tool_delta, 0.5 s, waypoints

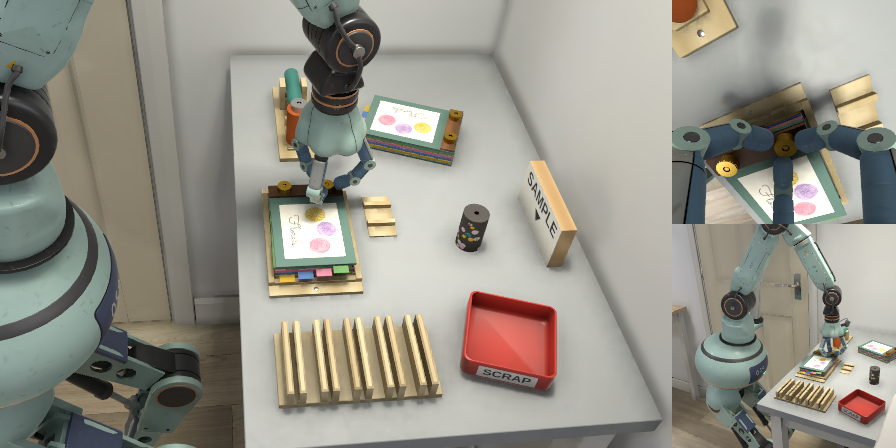R 38 718 770, -1 100 0, 68 1 -73, 21, tips 0 -19 132, 15 10 133, -16 8 132. Base. Camera 1558, 5 72 70, 100 -7 0

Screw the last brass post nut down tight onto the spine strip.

R500500502500500500496t500503500i499498499m502500500 B500500500
